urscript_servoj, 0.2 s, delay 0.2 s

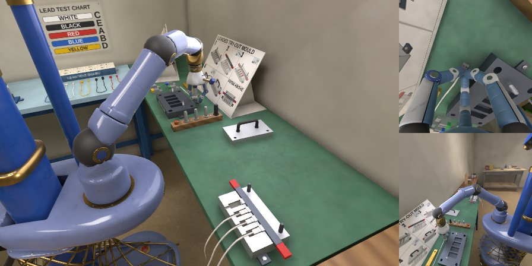R joints -34 47 37 68 -28 73 -127, 399 462 31, 1 1 -100, -96 -28 -1, 2, tips 0 -12 145, 2 4 145, -10 4 145. Torso joints 427. Base. Camera 311 -578 532, 7 83 -55, 99 -11 -4
servoj([-0.5927, 0.8215, 0.6428, 1.1896, -0.4861, 1.2657, -2.2143])
rq_move(251)
set_thumb([0.000, -0.012, 0.145])
set_index([0.002, 0.004, 0.145])
set_middle([-0.010, 0.004, 0.145])
set_torso([0.427])
set_base([0.000, 0.000, 0.0000])

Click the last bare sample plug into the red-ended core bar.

servoj([-0.4893, 0.5809, 0.6853, 1.3434, -0.4207, 1.1658, -2.1290])
rq_move(255)
set_thumb([0.000, -0.003, 0.140])
set_index([-0.007, -0.004, 0.137])
set_middle([0.003, -0.001, 0.137])
